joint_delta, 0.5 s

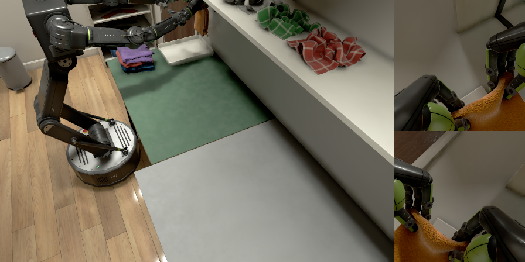R joints 69 1 -44 30 20 8 21, 828 -32 1118, 82 33 -47, 44 18 88, 6, tips 15 32 125, 22 52 126, 5 53 127, -13 48 122, -27 49 109. L joints 80 2 -90 15 53 23 34, 835 53 1117, 79 -38 -47, -42 21 -88, 6, tips 15 -32 126, 22 -53 126, 5 -54 127, -13 -48 122, -28 -48 109. Torso joints 470. Base. Camera 54 -1397 1803, 31 57 -76, 88 -47 0

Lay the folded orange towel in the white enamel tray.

R501500494497515503491494t503531487i497484493m500490494r500499500l500500500 L505486449471533514520494t504467487i498519492m500511494r500500500l500500500 T444 B500500500
